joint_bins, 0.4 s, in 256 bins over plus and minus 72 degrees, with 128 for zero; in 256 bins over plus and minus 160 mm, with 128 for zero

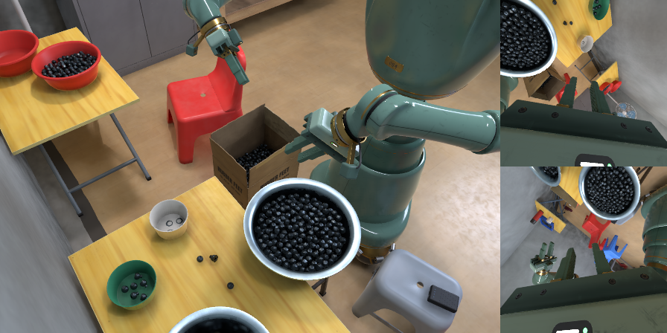R joints 62 38 -51 71 -98 92 28, 555 -163 993, -2 79 -61, -60 -50 -63, 32. L joints 64 28 -51 79 -129 81 -125, 614 105 997, 30 -55 -78, 56 -55 61, 26. Torso joints 360. Camera 1017 454 1580, -40 -50 -77, -79 61 2

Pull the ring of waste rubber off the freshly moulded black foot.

157 102 109 112 95 128 183 74 150 113 113 104 117 130 117 61 128
